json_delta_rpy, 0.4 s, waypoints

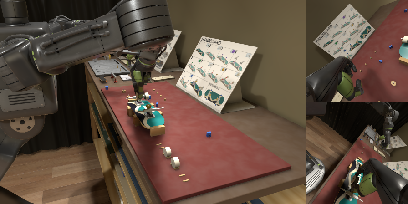R 370 -36 130, -1 -1 -100, 0 100 -1, 12, tips 15 28 124, 15 65 125, 6 45 63, -10 43 56, -22 42 51. L 470 305 130, 0 0 -100, -94 34 0, 13, tips 18 -27 106, 18 -67 108, 6 -44 74, -10 -40 66, -21 -39 59. Base. Camera 136 -851 425, 31 88 -36, 94 -34 -1

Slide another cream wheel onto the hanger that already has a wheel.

{"right": {"position": {"x": -5.2, "y": 92.8, "z": -1.8}, "rotation": {"roll": 0.5, "pitch": 0.0, "yaw": -0.2}, "grip": 0.00, "thumb": {"thumb_x": 0.9, "thumb_y": 12.7, "thumb_z": -3.5}, "index": {"index_x": 2.1, "index_y": -14.5, "index_z": -4.4}, "middle": {"middle_x": -0.3, "middle_y": -0.6, "middle_z": 0.2}, "ring": {"ring_x": 0.3, "ring_y": -0.2, "ring_z": 0.3}, "little": {"little_x": 0.4, "little_y": 0.0, "little_z": -0.2}}, "left": {"position": {"x": 0.2, "y": 0.6, "z": -0.2}, "grip": 0.14, "thumb": {"thumb_x": 0.2, "thumb_y": 0.2, "thumb_z": 0.0}, "index": {"index_x": 0.5, "index_y": 0.0, "index_z": 0.1}, "middle": {"middle_x": 0.0, "middle_y": -0.3, "middle_z": -0.4}, "ring": {"ring_x": 0.0, "ring_y": 0.1, "ring_z": -0.1}, "little": {"little_x": 0.2, "little_y": 0.1, "little_z": 0.0}}, "base": {"forward": 0.1, "left": 0.0, "turn_left": 0.0}}
